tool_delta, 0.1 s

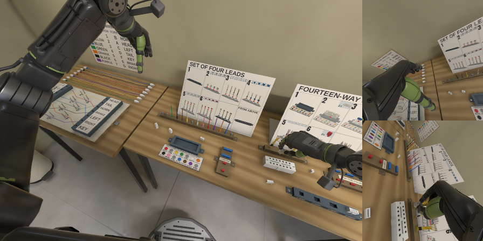R 404 504 289, 9 94 32, -58 -21 78, 2, tips 15 34 124, 16 57 126, 7 44 66, -10 42 58, -22 41 53. L -129 246 495, 0 100 0, -10 0 -99, 96, tips 15 12 123, 21 -106 124, 4 -106 125, -13 -107 122, -28 -104 102. Base. Head 6 49. Camera 1426, 0 75 66, 100 0 0

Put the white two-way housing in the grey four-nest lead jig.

R511473498501504487498t501506498i501494498m500500500r500500500l500500500 L500500500500500500500 B500500500
